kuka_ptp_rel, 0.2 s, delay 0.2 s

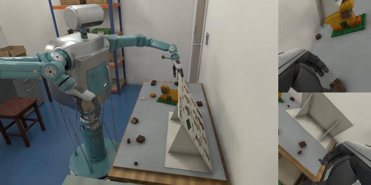R joints 59 110 -45 137 90 -50 21, 373 -370 226, 0 0 -100, 97 26 0, 43, tips 15 18 125, 21 76 125, 4 76 125. L joints 81 72 -84 73 118 -53 -55, 531 464 82, 0 0 -100, -74 67 0, 43, tips 15 -18 125, 21 -75 126, 4 -76 125. Torso joints 271. Base. Camera 855 -857 659, -40 79 -47, 90 43 -4

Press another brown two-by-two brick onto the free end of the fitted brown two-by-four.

L: PTP_REL {A1 -2.18, A2 -1.32, A3 0.24, A4 -2.08, A5 1.11, A6 1.36, A7 -2.15}
L: GRIP(42.9)
